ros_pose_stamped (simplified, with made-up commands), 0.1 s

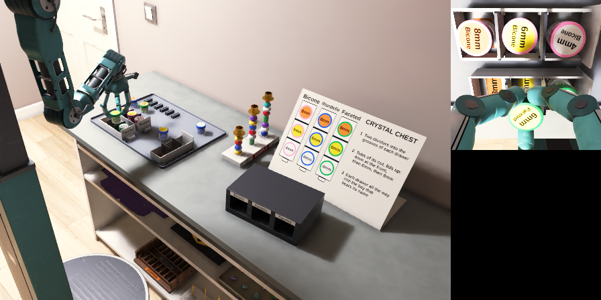R 375 145 934, 0 0 -100, -50 -86 0, 26, tips 0 -11 153, 10 6 152, -37 21 153. Base. Camera -388 -1073 1728, 62 54 -57, 68 -74 3
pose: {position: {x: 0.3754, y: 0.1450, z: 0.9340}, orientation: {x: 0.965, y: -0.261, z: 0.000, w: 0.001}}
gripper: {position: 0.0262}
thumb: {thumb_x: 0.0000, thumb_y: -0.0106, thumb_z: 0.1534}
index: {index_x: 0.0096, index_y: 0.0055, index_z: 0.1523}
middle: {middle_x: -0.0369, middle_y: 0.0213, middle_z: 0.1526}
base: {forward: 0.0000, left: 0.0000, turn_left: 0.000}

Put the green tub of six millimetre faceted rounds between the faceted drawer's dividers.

pose: {position: {x: 0.3756, y: 0.1450, z: 0.9166}, orientation: {x: 0.965, y: -0.261, z: 0.000, w: 0.001}}
gripper: {position: 0.0112}
thumb: {thumb_x: 0.0000, thumb_y: -0.0085, thumb_z: 0.1525}
index: {index_x: 0.0076, index_y: 0.0046, index_z: 0.1514}
middle: {middle_x: -0.0274, middle_y: 0.0156, middle_z: 0.1507}
base: {forward: 0.0000, left: 0.0000, turn_left: 0.001}
